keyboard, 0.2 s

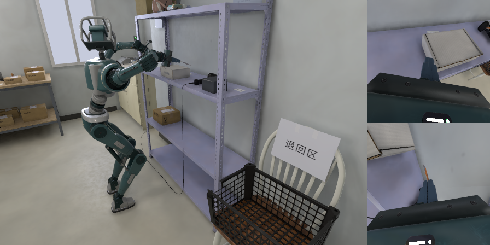R -45 234 1669, 83 27 49, 23 -96 14, 0. L -219 258 1957, 81 58 6, 6 3 -100, 0. Base. Camera 1406, -1 40 92, 100 3 0

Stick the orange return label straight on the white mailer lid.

R> a16 f2 w42 x1 L> d24 r3 s2 e3 j3
